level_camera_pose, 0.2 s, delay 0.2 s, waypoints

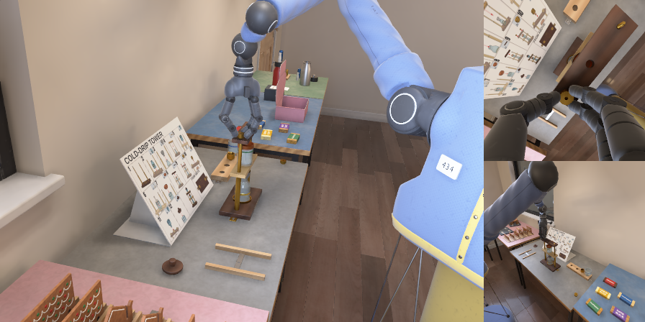R 20 438 1225, 1 100 0, 95 -1 31, 13, tips 0 -18 176, 15 17 177, -15 18 178. Base. Camera 744, 2 40 91, 100 -6 0
R505610556501600500595499531013t500500500i500500500m500500500 B500500500

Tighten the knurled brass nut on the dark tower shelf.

R505610557500600500589500454001t500519491i500485495m500480492
